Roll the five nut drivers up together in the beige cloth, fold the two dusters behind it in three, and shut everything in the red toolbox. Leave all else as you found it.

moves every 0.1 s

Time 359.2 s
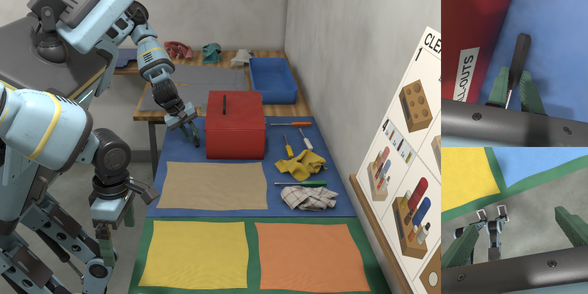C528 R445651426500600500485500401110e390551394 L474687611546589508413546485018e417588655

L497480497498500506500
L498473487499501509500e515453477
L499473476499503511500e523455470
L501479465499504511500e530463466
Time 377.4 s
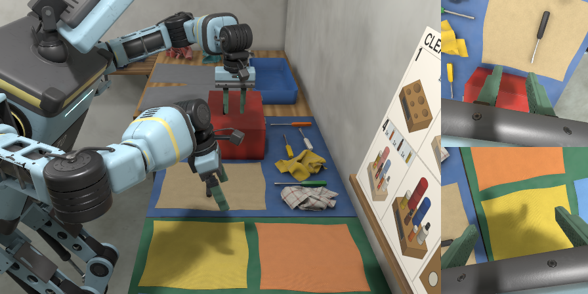C528 R499650467534594500499500400110e437599404 L507630547500600500400500499035e465588611

B503522500
B504526500
B505530500
B505533500
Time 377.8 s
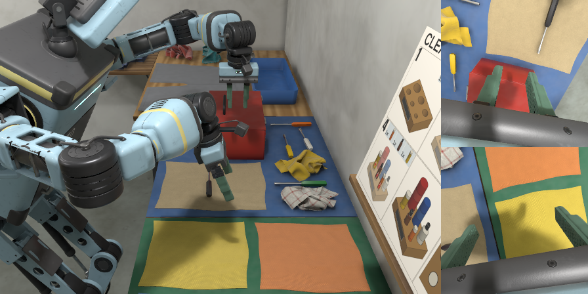C528 R501650476534594500499500400110e441600414 L509631556500600500400500499035e468588621

B505535500
B505536500
B505535500
B505533500
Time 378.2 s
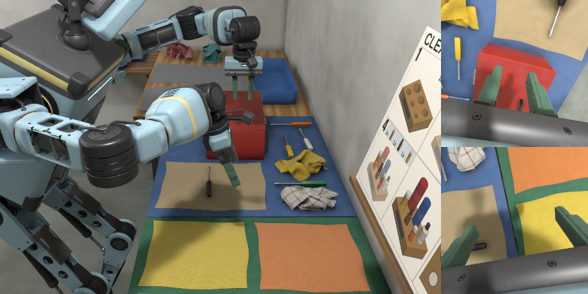C528 R506650493534594500499500400110e445600429 L514631573500600500400500499035e473588636

B504531500
B504527500
B503522500
B502516500
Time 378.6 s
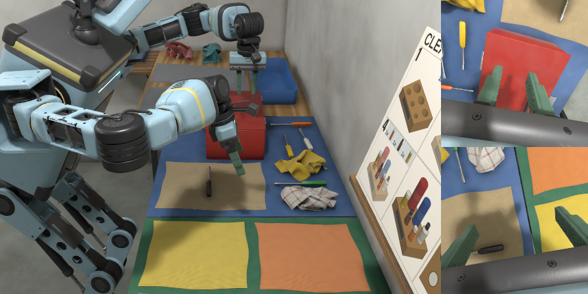C528 R510650504534594500499500400110e448599441 L518631584500600500400500499035e476588647

B502511500
hold
B507505500
B518510500
